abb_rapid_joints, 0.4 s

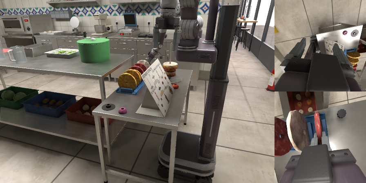R joints 38 53 45 62 -76 -20 41, 494 -436 818, 52 1 -86, 1 -100 -1, 15. L joints 77 6 -10 133 0 45 -9, 126 477 1169, 2 10 -99, 93 -36 -1, 94. Torso joints 792. Base. Camera -49 1300 1328, 33 -85 -41, -94 -35 -3
T_ROB_R: MoveAbsJ [38.1,53.3,45.0,61.6,-76.2,-19.8,40.9], vmax, fine, tool0;
T_ROB_R: g_MoveTo 14.6;
T_ROB_L: MoveAbsJ [77.3,6.1,-10.0,132.8,0.2,45.2,-8.9], vmax, fine, tool0;
T_ROB_L: g_MoveTo 94.0;
Set_torso [792.3];
Set_base [0.0,0.0,0.0];

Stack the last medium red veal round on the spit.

T_ROB_R: MoveAbsJ [39.5,38.3,43.6,76.4,-79.8,-20.7,43.6], vmax, fine, tool0;
T_ROB_R: g_MoveTo 0.2;
T_ROB_L: MoveAbsJ [77.5,6.1,-10.0,132.8,0.2,45.2,-9.1], vmax, fine, tool0;
Set_base [0.2,0.0,0.0];
